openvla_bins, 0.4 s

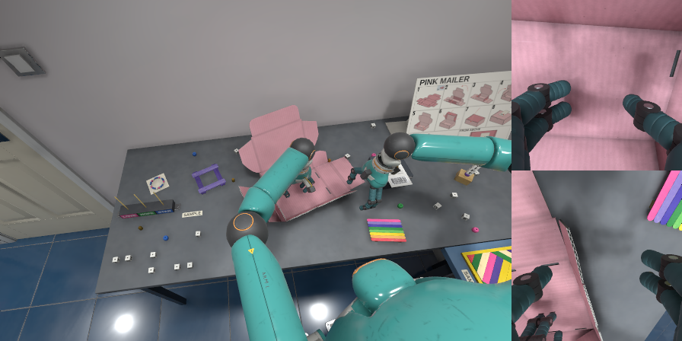R 346 77 843, -14 61 78, 29 78 -55, 85, tips 0 -52 145, 12 50 147, -12 50 147. L 147 74 912, 5 57 82, -91 37 -20, 49, tips 0 34 145, 12 -32 147, -12 -32 147. Base. Camera 848, -5 -56 -83

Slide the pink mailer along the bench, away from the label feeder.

128 128 128 128 128 128 172 128 128 128 128 128 128 128 128 128 129 139 143 128 128 128 101 128 128 128 128 128 128 128 128 128 128 128 128
